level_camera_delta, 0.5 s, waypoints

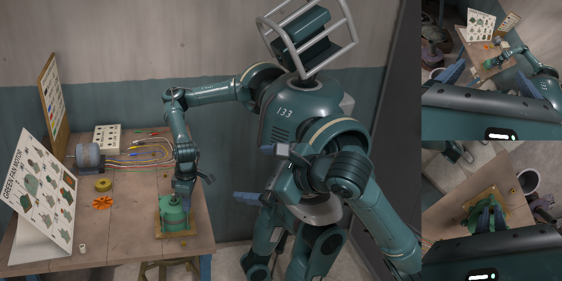R -76 865 1038, 0 100 0, -18 0 -98, 11. L 88 468 665, -64 43 63, 49 -40 77, 110. Base. Camera 973, 0 51 86, 100 0 0

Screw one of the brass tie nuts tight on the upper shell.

R500500500500495500515 L500500500 B500500500
